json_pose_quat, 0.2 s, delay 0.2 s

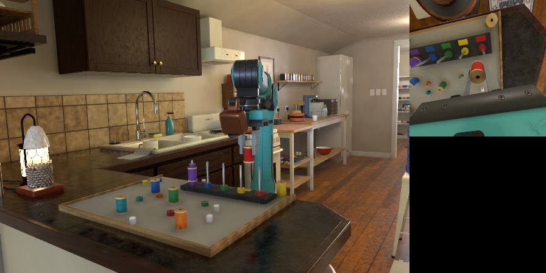R 391 366 171, 1 0 -100, -43 90 -1, 30. Camera 1010 1173 337, -50 -86 -12, -86 51 -4
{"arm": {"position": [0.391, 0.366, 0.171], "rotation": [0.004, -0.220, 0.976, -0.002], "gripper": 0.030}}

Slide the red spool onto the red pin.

{"arm": {"position": [0.360, 0.376, 0.168], "rotation": [-0.001, -0.200, 0.980, 0.002], "gripper": 0.020}}
